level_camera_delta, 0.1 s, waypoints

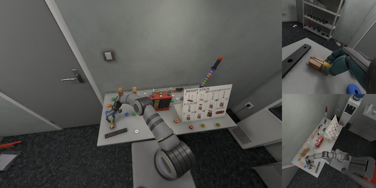R -253 764 360, 7 90 -43, -99 0 -17, 14, tips 13 27 105, 18 53 105, 3 54 105. Base. Camera 791, 0 75 66, 100 0 0

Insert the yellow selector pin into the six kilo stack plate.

R500500500500500500486t501511497i500493498m500497499 B500500500
